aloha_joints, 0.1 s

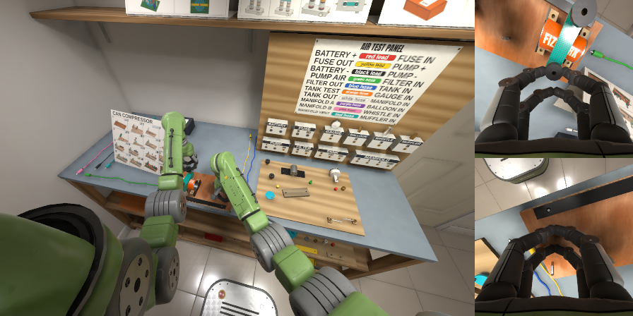R joints -42 30 16 58 133 130 101, 477 159 32, 0 1 -100, 28 96 0, 0, tips 19 -4 145, 18 5 145, -18 5 145, -18 -4 145. L joints 20 12 56 45 61 -149 -26, 551 365 126, 0 0 -100, -38 92 0, 20, tips 18 18 146, 18 -18 146, -18 -5 142, -18 6 143. Torso joints 759. Base. Camera 107 18 745, 65 15 -74, 23 -97 0
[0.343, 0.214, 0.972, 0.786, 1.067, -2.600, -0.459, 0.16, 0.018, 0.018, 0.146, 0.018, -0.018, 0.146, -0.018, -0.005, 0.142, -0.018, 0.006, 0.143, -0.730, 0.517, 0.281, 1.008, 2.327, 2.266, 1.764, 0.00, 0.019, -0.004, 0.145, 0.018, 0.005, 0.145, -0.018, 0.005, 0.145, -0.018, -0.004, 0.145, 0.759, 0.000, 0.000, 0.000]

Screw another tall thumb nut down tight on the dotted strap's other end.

[0.327, 0.213, 0.965, 0.799, 1.077, -2.612, -0.941, 0.04, 0.018, 0.002, 0.139, 0.017, 0.004, 0.137, -0.018, 0.004, 0.137, -0.018, -0.005, 0.137, -0.731, 0.518, 0.258, 1.003, 2.346, 2.227, 1.791, 0.00, 0.019, 0.022, 0.129, 0.018, -0.030, 0.119, -0.018, -0.029, 0.120, -0.018, 0.030, 0.119, 0.759, 0.000, 0.000, 0.000]
